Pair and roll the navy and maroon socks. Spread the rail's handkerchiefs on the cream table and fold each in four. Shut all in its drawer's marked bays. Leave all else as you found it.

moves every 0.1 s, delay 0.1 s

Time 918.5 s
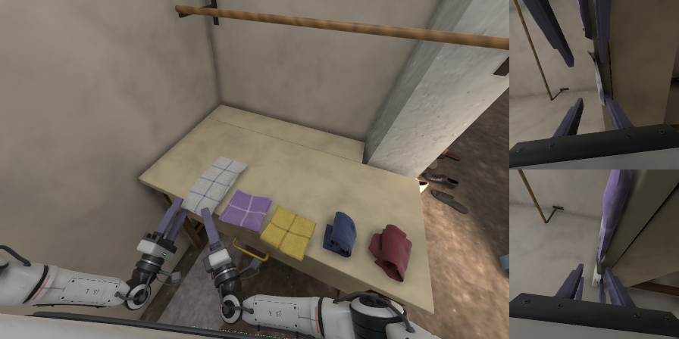C549 R463639325460498591502600503052e555605251 L442639336527491596504600508052e388579266 E506549

R500503500492500503460 L500503501490500505465
R500502501492500504460 L501503501490500505500
R500502500492500504462 L500502500490500504492e491484502
R501502500493500503500 L500503500491500504500
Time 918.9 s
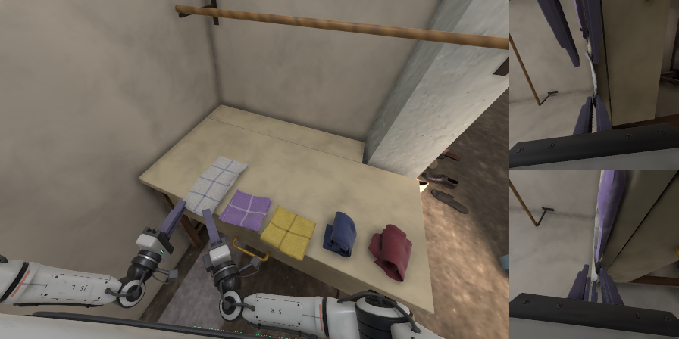C549 R463640326459505591496600493016e557605251 L442640336527506596497600495008e383573265 E506549

R500502500494500503500 L500502500493500504500
L500501500
L500500500499501500500
hold
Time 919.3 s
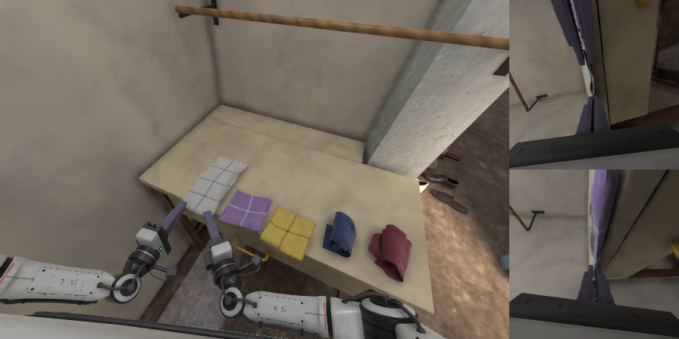C549 R463641326459511590492598484002e559605251 L442641336526517595492598484002e380569266 E506549

L500500500500500500500
hold
hold
hold
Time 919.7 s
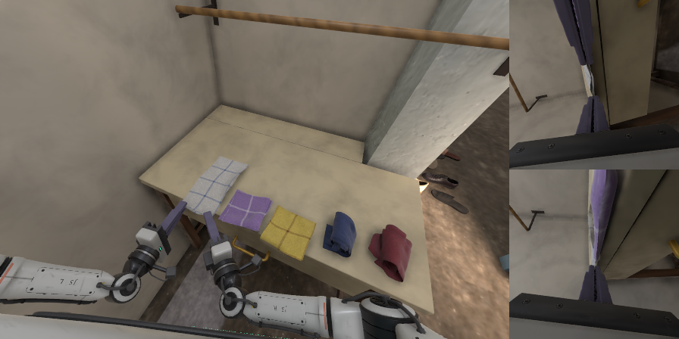C549 R463641326459511590492598484002e559605251 L442641336527517595493598484002e380568266 E506549

R500499499495500502500 L499498500495500503500
R500497498490500505500 L498495500490500505500
R500494497487500506500 L498493498487500506500
R499493496485500507500 L498492497486500507500
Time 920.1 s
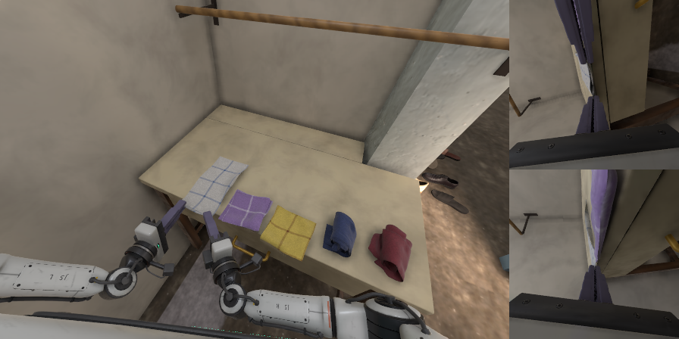C549 R463640325458518589488596475002e561605251 L441640336525528593488596474002e377564265 E506549

R498491496486500507500 L497490496486500507500
R498490495487500506500 L497489496487500506500
R498489495488500505500 L497489495489500506500
R498489495489500505500 L497490495490500505500
